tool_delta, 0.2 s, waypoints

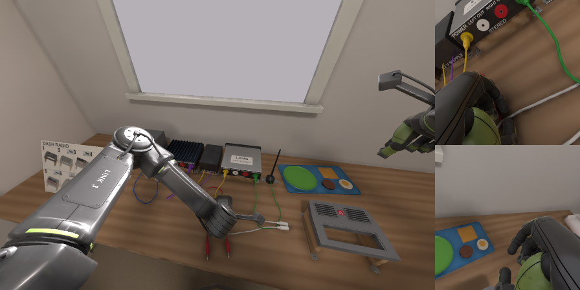R 420 238 280, 0 99 17, 82 -9 56, 10, tips 17 29 107, 17 65 108, 6 43 74, -10 40 66, -22 39 59. L 33 566 276, 3 100 1, -5 1 -100, 3, tips 18 -33 106, 18 -60 107, 7 -43 74, -10 -40 66, -21 -39 59. Base. Head 11 38. Camera 1272, 0 61 79, 100 0 0

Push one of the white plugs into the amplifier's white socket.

R501500500500500500501t500500500i500499500m500500500r500500500l501500500 L500500501500500500497t499496501i500507501m500500500r500500499l500500500 B500500500 E496501
